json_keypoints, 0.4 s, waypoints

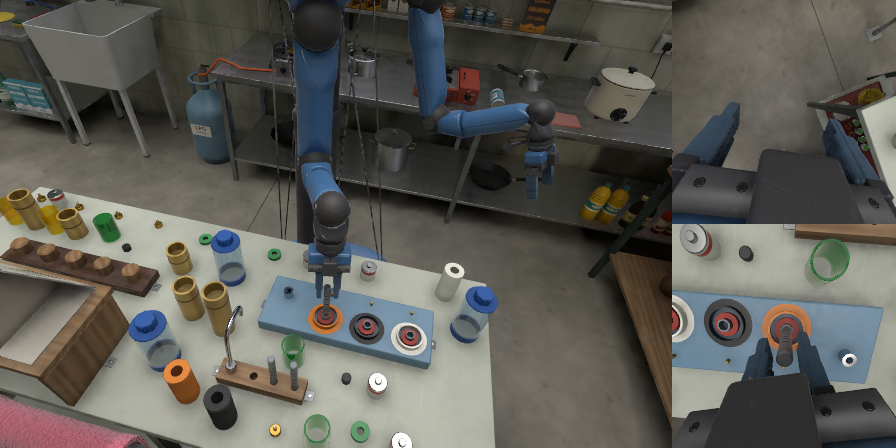R 367 -448 164, 18 -19 -96, -71 -70 0, 30. L 584 235 234, 42 -2 -91, -4 -100 0, 94. Base. Camera 716 -855 925, -46 54 -70, 73 68 6
{"right": {"points": [344.7, -425.6, 280.1, 384.2, -430.8, 164.2, 348.9, -465.8, 164.4]}, "left": {"points": [533.9, 237.4, 342.7, 581.5, 178.3, 233.6, 586.3, 292.2, 233.6]}, "base": [0.0, 0.0, 0.000]}

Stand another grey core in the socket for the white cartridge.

{"right": {"points": [349.0, -441.8, 321.3, 390.1, -443.7, 205.5, 355.2, -483.1, 205.8]}, "base": [0.1, 0.0, 0.000]}
